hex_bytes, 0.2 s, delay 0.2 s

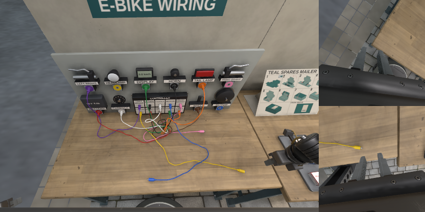R 488 642 197, -1 100 10, 99 0 10, 28. L -551 651 49, -17 90 39, 92 0 39, 28. Base. Head 0 52. Camera 1595, 0 78 62, 100 0 0

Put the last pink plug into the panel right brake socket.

7F88077FE800800800BE3800800800800800800BFA8008008E1800800
